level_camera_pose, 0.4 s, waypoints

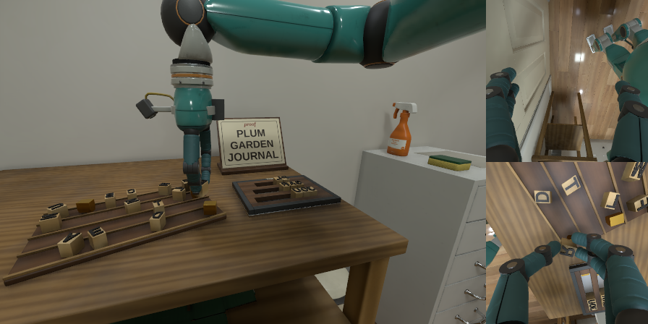R -77 125 327, -2 100 3, -7 -3 100, 15, tips 0 -17 145, 12 14 146, -12 17 147. L -301 -75 -274, -1 100 0, 96 1 27, 126, tips 0 75 145, 12 -74 147, -12 -74 147. Base. Head -46 16. Camera 200, 0 27 96, 100 0 0
R481531332498600503493497600015t500500500i500500500m500500500 L425481182499600500596501527126t500500500i500500500m500500500 B500500500 E500500

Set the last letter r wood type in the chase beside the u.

R506531341497599514459486590000t500503499i500499500m500495499
